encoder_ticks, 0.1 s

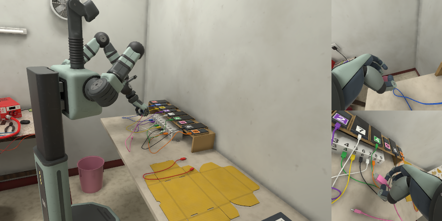R joints 130 -12 53 121 71 -7 86, 411 -76 152, 10 6 -99, 57 -82 0, 5, tips 16 26 90, 17 50 92, 6 38 53, -8 36 47. L joints 138 -1 22 114 57 -2 100, 526 258 204, 50 0 -87, 0 -100 0, 11, tips 15 -23 90, 15 -56 92, 5 -37 62, -9 -34 55. Torso joints 752. Base. Camera -388 -1047 647, 68 66 -33, 71 -70 8
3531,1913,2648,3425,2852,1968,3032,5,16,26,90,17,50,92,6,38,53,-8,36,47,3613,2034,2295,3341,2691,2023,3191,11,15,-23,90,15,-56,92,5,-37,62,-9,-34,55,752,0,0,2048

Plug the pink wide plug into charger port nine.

3531,1914,2648,3426,2852,1969,3033,0,18,36,86,18,39,86,6,37,53,-8,35,48,3613,2033,2296,3341,2692,2022,3192,11,15,-23,90,15,-56,92,5,-37,63,-9,-34,55,752,0,-2,2079
